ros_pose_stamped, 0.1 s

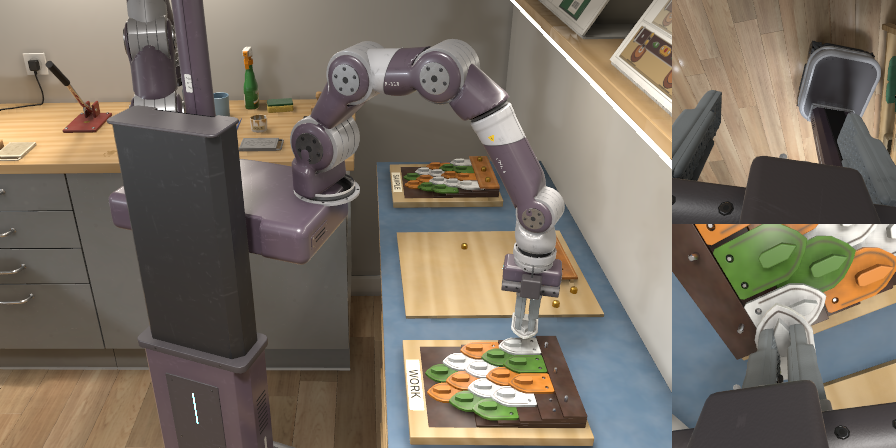R -7 -600 98, 0 1 -100, -12 99 0, 11. L 364 377 263, 0 0 -100, 0 -100 0, 94. Base. Camera -1066 -698 849, 81 35 -47, 39 -92 -3
right_pose: {position: {x: -0.0071, y: -0.6000, z: 0.0978}, orientation: {x: -0.061, y: 0.998, z: 0.002, w: 0.002}}
right_gripper: {position: 0.0109}
left_pose: {position: {x: 0.3641, y: 0.3771, z: 0.2632}, orientation: {x: 1.000, y: 0.000, z: 0.001, w: 0.000}}
left_gripper: {position: 0.0940}
base: {forward: 0.0000, left: 0.0000, turn_left: 0.000}

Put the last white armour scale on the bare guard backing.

right_pose: {position: {x: -0.0354, y: -0.6075, z: 0.0980}, orientation: {x: 0.087, y: 0.996, z: 0.002, w: 0.002}}
right_gripper: {position: 0.0000}
left_pose: {position: {x: 0.3643, y: 0.3770, z: 0.2631}, orientation: {x: 1.000, y: 0.000, z: 0.001, w: 0.001}}
base: {forward: 0.0001, left: 0.0000, turn_left: 0.000}
